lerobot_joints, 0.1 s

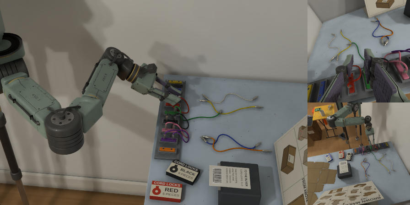R joints 62 93 -91 137 31 -87 -71, 758 -10 98, 84 -19 -51, -36 -89 -26, 23. Torso joints 605. Base. Camera 573 -1135 1015, 8 76 -64, 100 -10 0
{"j1.pos": 62.3, "j2.pos": 92.6, "j3.pos": -91.2, "j4.pos": 137.3, "j5.pos": 31.3, "j6.pos": -86.6, "j7.pos": -71.0, "grip.pos": 19, "t1.pos": 604.6, "forward.pos": 0.0, "left.pos": 0.0, "turn_left.pos": 0.0}

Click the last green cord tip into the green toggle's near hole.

{"j1.pos": 57.9, "j2.pos": 86.9, "j3.pos": -79.2, "j4.pos": 124.8, "j5.pos": 49.9, "j6.pos": -90.4, "j7.pos": -66.8, "grip.pos": 30, "t1.pos": 604.7, "forward.pos": 0.0, "left.pos": 0.0, "turn_left.pos": 0.0}
